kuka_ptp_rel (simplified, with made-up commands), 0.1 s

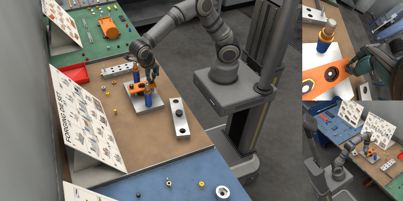R joints 24 27 37 91 -24 94 166, 433 -13 88, 14 9 -99, -84 -52 -17, 5, tips 13 27 104, 13 52 106, 5 37 61. Torso joints 519. Base. Camera 707 864 825, -21 -70 -69, -94 34 -5

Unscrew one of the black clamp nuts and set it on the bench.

GRIP(0.0)
SET_thumb({thumb_x 0.1, thumb_y 1.5, thumb_z -0.2})
SET_index({index_x 0.3, index_y -1.6, index_z -0.1})
SET_middle({middle_x 0.0, middle_y 0.1, middle_z -1.7})
